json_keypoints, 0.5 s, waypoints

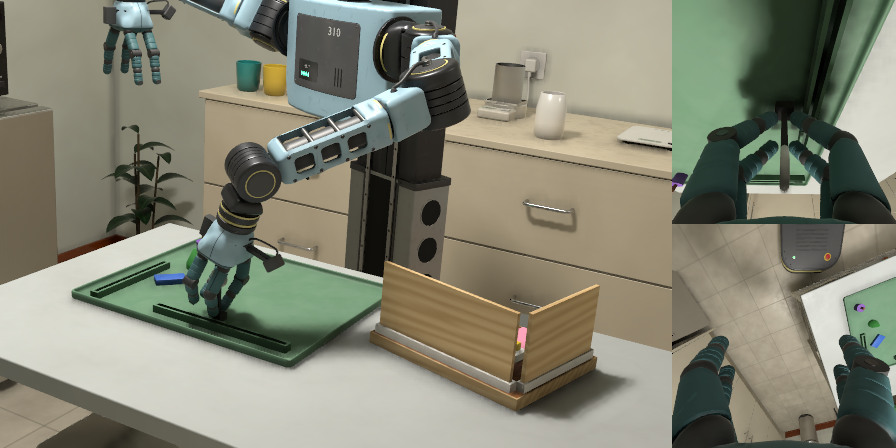R 432 -196 294, 0 0 -100, 0 100 0, 112, tips 19 -66 131, 19 66 131, -19 66 131, -19 -66 131. L 559 308 36, 12 -28 -95, 92 39 0, 11, tips 19 14 131, 19 -14 131, -19 -14 131, -19 13 131. Base. Camera 1240 1401 577, -61 -73 -31, -78 63 6
{"right": {"points": [432.1, -196.2, 414.5, 431.9, -262.1, 294.5, 431.9, -130.4, 294.4], "thumb": [18.6, -65.9, 131.2], "index": [18.6, 65.7, 131.2], "middle": [-18.6, 65.7, 131.2], "ring": [-18.6, -65.7, 131.2]}, "left": {"points": [544.8, 341.9, 150.1, 573.8, 313.8, 36.0, 544.9, 301.6, 36.0], "thumb": [18.9, 13.7, 131.4], "index": [18.6, -13.8, 131.0], "middle": [-18.6, -14.0, 131.2], "ring": [-18.6, 13.3, 131.3]}, "base": [0.0, 0.0, 0.000]}

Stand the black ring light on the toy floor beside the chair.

{"right": {"points": [432.5, -196.3, 414.3, 432.2, -262.2, 294.3, 432.2, -130.5, 294.3]}, "left": {"points": [545.8, 340.1, 150.3, 574.9, 312.0, 36.2, 545.6, 299.8, 36.1], "thumb": [18.9, 14.7, 130.4], "middle": [-18.6, -14.4, 131.4], "ring": [-18.6, 13.8, 131.5]}}
